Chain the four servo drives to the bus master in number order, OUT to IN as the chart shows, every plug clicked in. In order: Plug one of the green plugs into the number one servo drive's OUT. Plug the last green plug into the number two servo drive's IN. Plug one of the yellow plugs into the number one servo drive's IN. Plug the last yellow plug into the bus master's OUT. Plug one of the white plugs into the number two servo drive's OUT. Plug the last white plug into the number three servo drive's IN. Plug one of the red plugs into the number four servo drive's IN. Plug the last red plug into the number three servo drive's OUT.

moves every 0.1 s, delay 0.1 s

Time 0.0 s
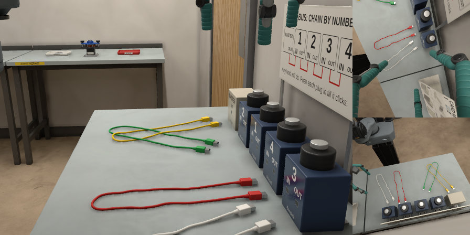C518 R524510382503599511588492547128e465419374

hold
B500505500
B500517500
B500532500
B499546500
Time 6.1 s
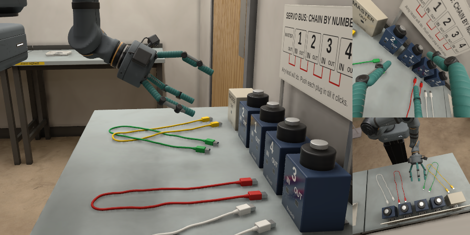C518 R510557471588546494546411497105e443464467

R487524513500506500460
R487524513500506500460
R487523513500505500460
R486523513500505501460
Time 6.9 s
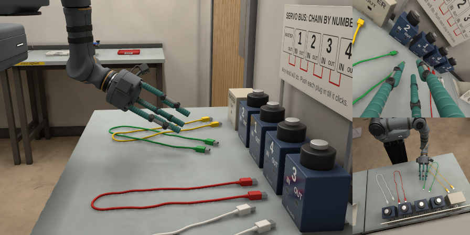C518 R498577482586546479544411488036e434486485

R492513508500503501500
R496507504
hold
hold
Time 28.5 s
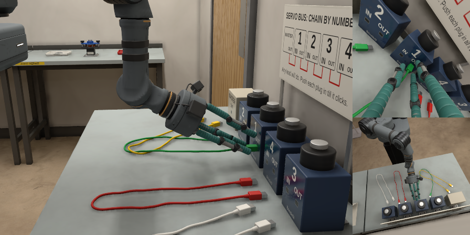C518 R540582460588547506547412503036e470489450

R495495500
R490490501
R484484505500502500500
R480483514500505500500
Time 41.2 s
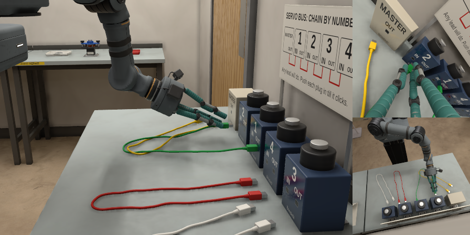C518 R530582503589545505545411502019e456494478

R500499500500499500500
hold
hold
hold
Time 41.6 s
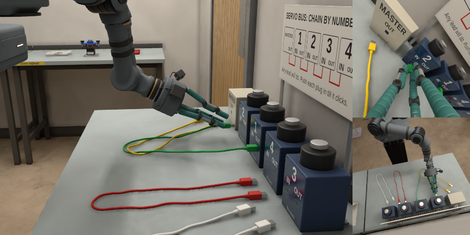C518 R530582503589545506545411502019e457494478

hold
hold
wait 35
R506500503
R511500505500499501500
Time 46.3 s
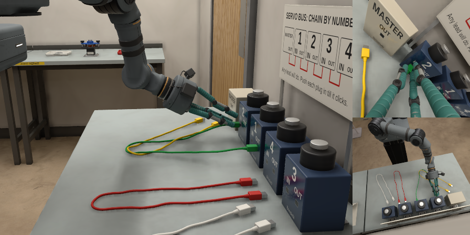C518 R538582504588547506546411503019e462495476

hold
hold
R507500500
R502500500
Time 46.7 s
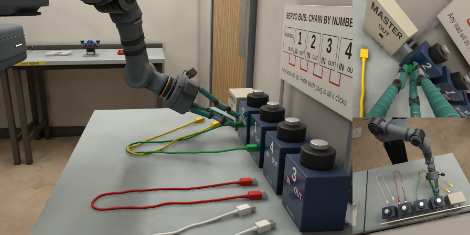C518 R538582504588547506547412503019e462494476

R500500500
R498500500
hold
hold
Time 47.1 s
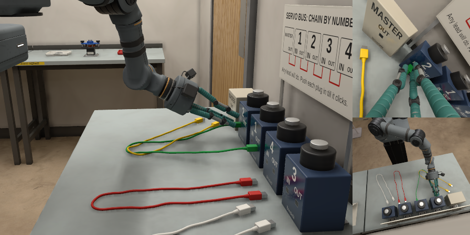C518 R538582504589546506546411503019e462495476

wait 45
R498500500500500500517
hold
hold
hold
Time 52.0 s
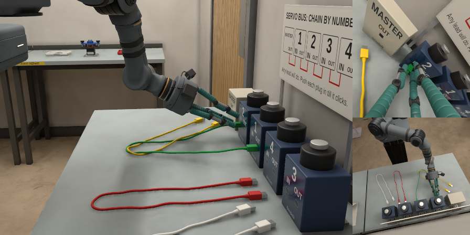C518 R538582504589546506545411503027e462495476

hold
hold
R499499500
R495494500
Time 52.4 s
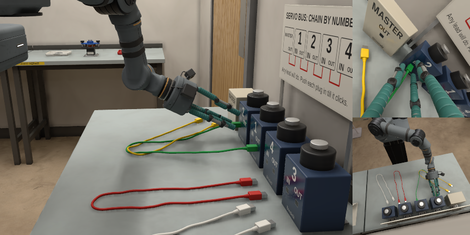C518 R538582504589546506546411503036e461495476

R490489499
R486487500
R484487503500499500500
R486490506500493500500
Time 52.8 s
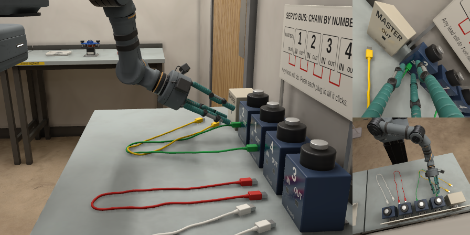C518 R532576505589546507546411503036e458489477

R489495507500486499500
R490499508500483499500
R490501510500482500500
R489502512500481500500
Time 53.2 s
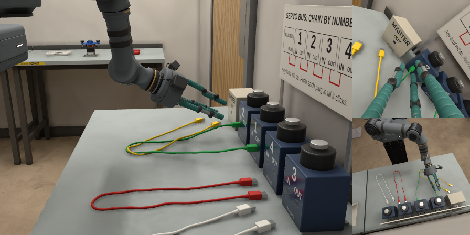C518 R527575508585545527543411513036e457486470

R489504512500481500500
R490505511500481501500
R490506511500481501500
R490508511500481500500
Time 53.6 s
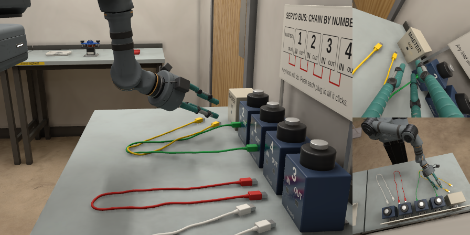C518 R523577513575545549538411525036e460487463

R491509510500481500500
R492509509500482500500
R494509507500484500500
R496506504500489501500
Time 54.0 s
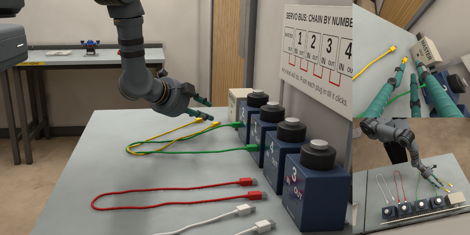C518 R519580517560545566530411534036e466490456

hold
hold
hold
R504504506
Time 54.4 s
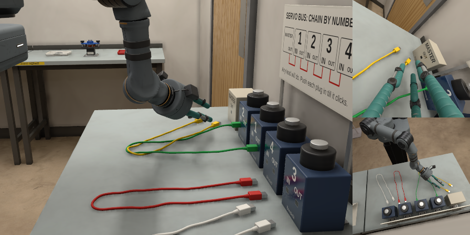C518 R519581518557545569529411535036e468490455

R508507512500501500500
R511511519500502500500
R513513522
R512513518500501500500
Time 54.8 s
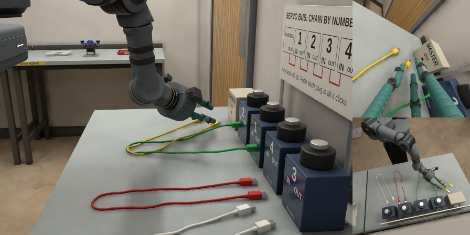C518 R523585525558545568530411534036e469496459

R510512513
R507510509
R506509507500500500493
R503507504
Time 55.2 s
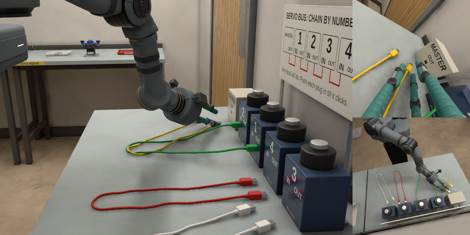C518 R527590530558545568530411534035e471502461

R501504501
hold
hold
hold
R500500500500500500471
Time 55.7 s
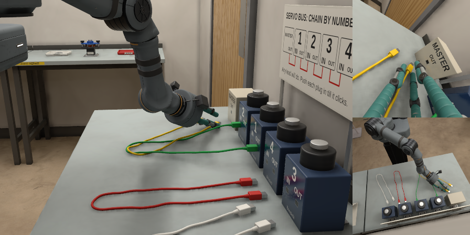C518 R527591530558545568530411534029e471503461

hold
hold
hold
hold
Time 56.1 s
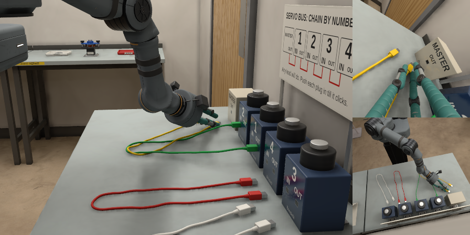C518 R527591530558545568530411534020e471503461

hold
hold
hold
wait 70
R497493500
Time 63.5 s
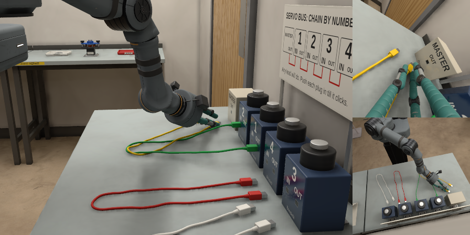C518 R527591530558545568530411534019e471503461

R495484499
R493475493500502500500
R494472486500504500500
R497479475500509500500
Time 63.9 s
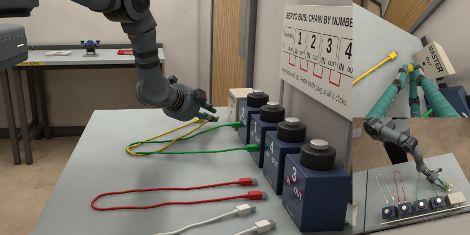C518 R525583528560545566531411533019e469493461

R500488463500515500500
R503494456500519499500
R504497453500520499500
R504499451500520500500
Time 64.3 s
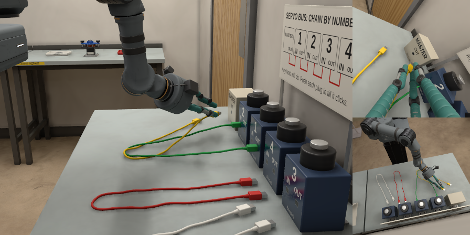C518 R525578512572545552537411526019e462488459

R504498450500520500500
R504498449499520499500
R504499450499519499500
R504499450500519500500
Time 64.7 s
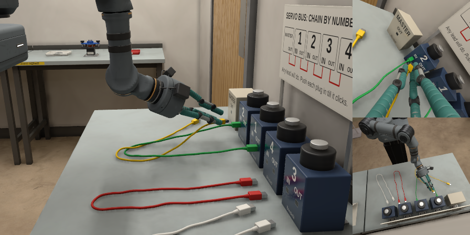C518 R526577490584545530543411515019e458486458

R504499452500519500500
R507504461500516500500
R511510473499512500500
R513514486499507500500
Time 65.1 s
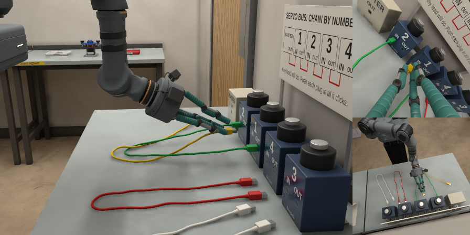C518 R528577472589545509545411504019e459487457

R511513495
R506507499
R501502500
hold
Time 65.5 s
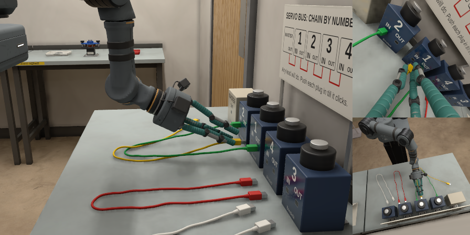C518 R532582470589545505545411502019e461490456

hold
hold
hold
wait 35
R505500503
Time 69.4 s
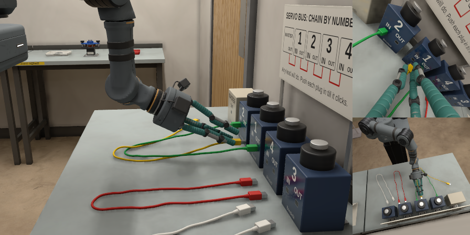C518 R532582470589546505545411502019e461490456

R510499505501500499500
R511499504
R509500502500499500500
R508500501
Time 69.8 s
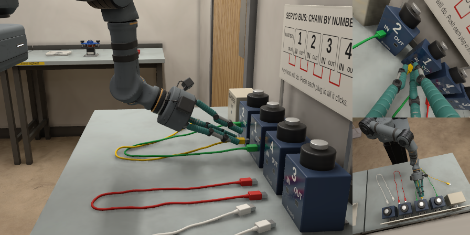C518 R536581471589545505545411502019e463491456

R508500500
R510500501
R512500501
R512500501
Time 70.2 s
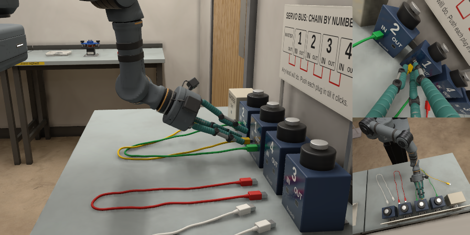C518 R539582472589545506545411502019e465491455

R514500502
R511500501
hold
R506499501
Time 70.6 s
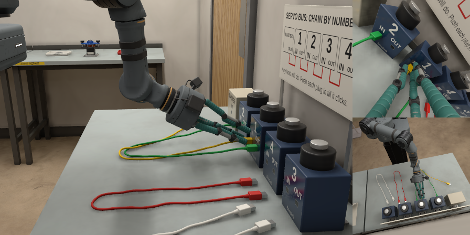C518 R540582472588546506546411503019e466491455

R502499501
R499499500
R497499500
hold
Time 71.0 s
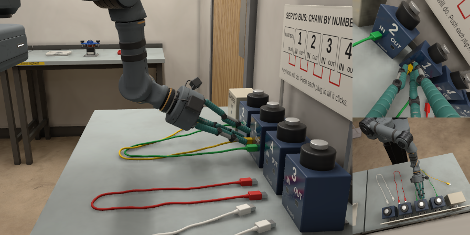C518 R540582472589545506545411502019e465491455

hold
hold
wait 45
R497499500500500500517
hold
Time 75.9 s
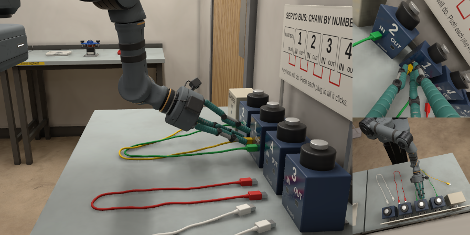C518 R540582472589545506545411502020e465491455

hold
hold
hold
hold
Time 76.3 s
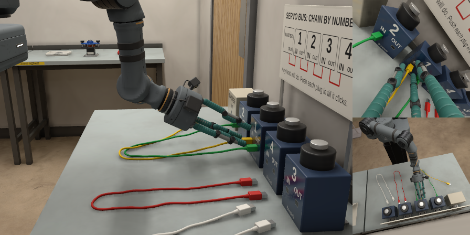C518 R539581472589545506545411502036e465491455

hold
R496496500
R491490500
R484485505500498500500
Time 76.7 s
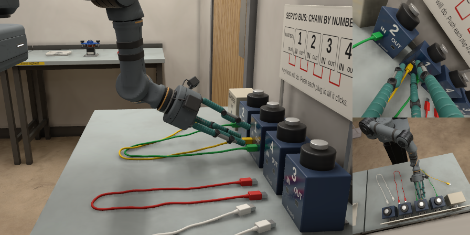C518 R537579472589545506545411502036e464489455

R479483511500495500500
R478488521500490499500
R480496531500485499500
R481501536500482500500
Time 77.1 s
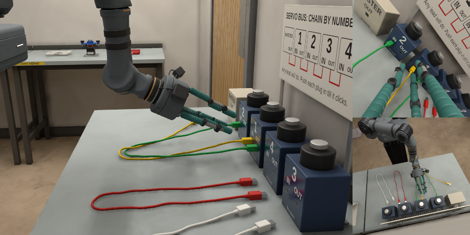C518 R528574480588544519544410508036e458484456

R481501537499482500500
R480501537500482500500
R479501538500481500500
R480502536500481500500
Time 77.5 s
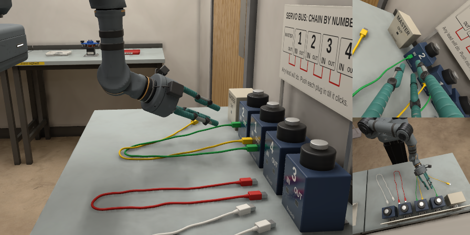C518 R520575497580544541539410520036e456484457

R480503536500481500500
R480504536500482501500
R480506536500482501500
R480509535500481500500
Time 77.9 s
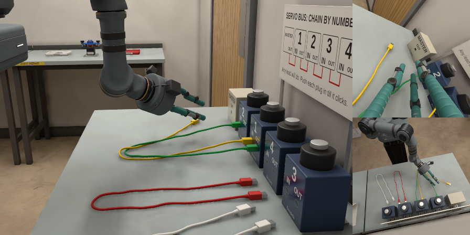C518 R511577513566545561533411531036e457486458

R482511532500482500500
R485509526500486501500
R490506518500490501500
R495504509500494500500
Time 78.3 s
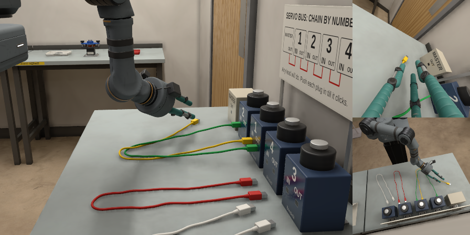C518 R505581524551545573526411537036e460490459

R498501503
hold
hold
R503504506
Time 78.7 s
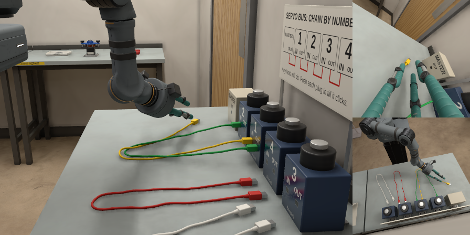C518 R504581525550545574525411537036e461490459

R507507512500501500500
R510511519
R511514522500501500500
R510514519
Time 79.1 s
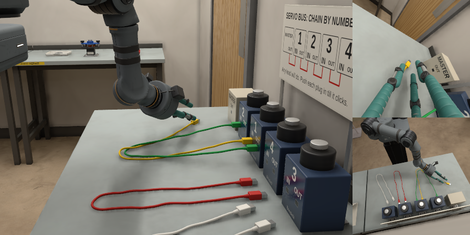C518 R508585532551545574525410537036e462496463

R508512514500501500500
R506510510
R505508508500500500493
R503506504
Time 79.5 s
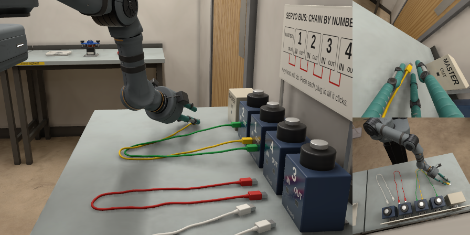C518 R511590537551544574525410537036e463502465

R501504501
hold
hold
R500502499499500500504
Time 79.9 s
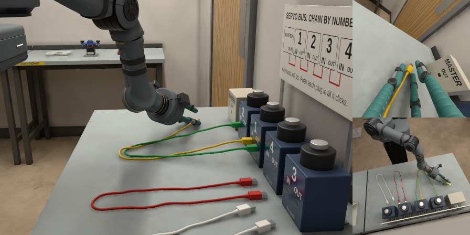C518 R511591538551544574525410537030e463503465

R501501498500501500490
R501501499500501500471
hold
hold
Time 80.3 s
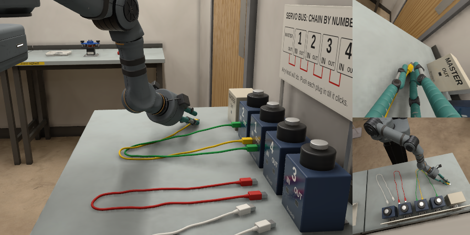C518 R511591537551544573525410536020e463503465

hold
hold
hold
hold
